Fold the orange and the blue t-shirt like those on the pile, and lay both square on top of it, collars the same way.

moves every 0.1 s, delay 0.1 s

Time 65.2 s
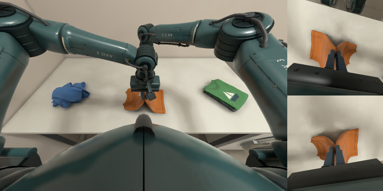C552 R503589359500600491600500501007e558522315 L503592321500600508400500500007e429518311 E500552

R501480502 L499480501500502500500e497486496
R501481502500502500500 L499482502e499489497
R502483503500503501500 L498483503500502501500e499490497
R503485504500504501500 L498486504500504501500
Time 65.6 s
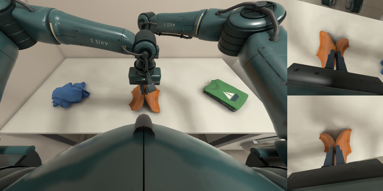C552 R503581360500600491600500499007e558518314 L502584322501600509400500502007e428513310 E500552

R504486506500505502500 L497486505500506502500
R505486507500506503500 L495486507500507503500
R506487508500508504500 L495487509500508504500
R506488510501510504500 L494487511501509505500
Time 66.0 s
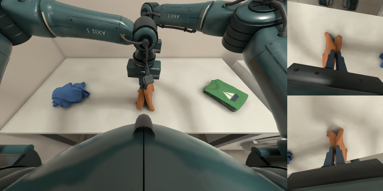C552 R505574362496600491600503491007e560516314 L501577324498600509401497510007e427510309 E500552

R507488511501511505500 L493488513501511505500
R508488511502512505500 L493489514501512505500
R509489511502513506500 L492490515502513506500
R509491511502513506500 L492490516502513506500
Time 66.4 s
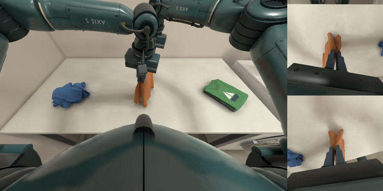C552 R507569366489599493597509478007e564514313 L498572329493599510403491523007e428508308 E500552

R509492511502514506500 L492491518502514506500
R509492511503514506500 L492492518503513506500
R506495507502508504500 L495495511502508504500
L498498504501503502500
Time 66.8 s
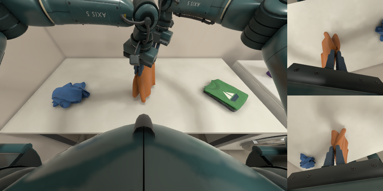C552 R511565370480598499590518459007e570513312 L495568336487598515410482541007e429507308 E500552

hold
hold
R500500500
hold
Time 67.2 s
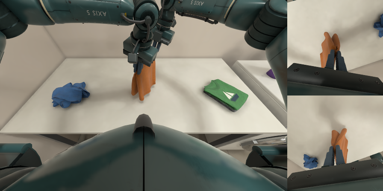C552 R512565372477597501587521456007e571513312 L494567338486597517413479545007e429506308 E500552

R500500500500501500500
hold
hold
hold
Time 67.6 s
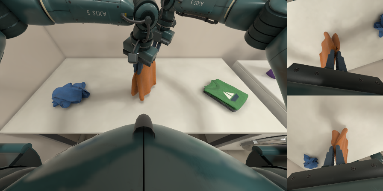C552 R512565372477597502587521455007e571513312 L494567338486597517413479545007e429506308 E500552

hold
hold
hold
hold
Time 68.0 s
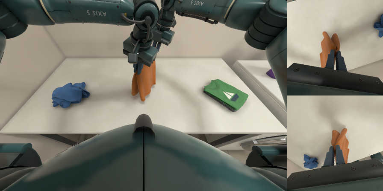C552 R512565372477597502587521455007e571513312 L494567338486597517413479545007e429506308 E500552

hold
hold
hold
hold
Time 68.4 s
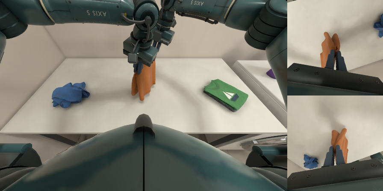C552 R512565372477597502587521455007e571513312 L494567338486597517413479545007e429506308 E500552

hold
hold
hold
hold
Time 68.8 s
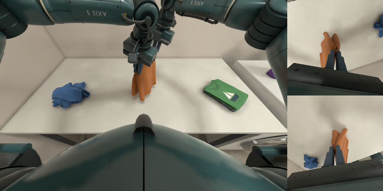C552 R512565372477597502587521455007e571513312 L494567338486597517413479545007e429506308 E500552

hold
hold
R500500501 L500499501500501500500
R503498505501503501500 L499498506501503502500
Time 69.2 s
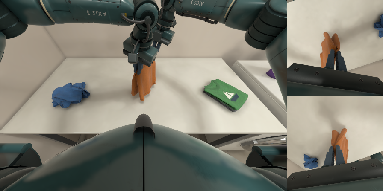C552 R512565372477597502587521455007e571513312 L494567338486597517413479545007e429506308 E500552

R505496509502505503500 L499496512501505503500
R507494511502506504500 L499495515502506504500
R506495511502507504500 L498494515502507504500
R506495511502507503500 L498494515502507503500
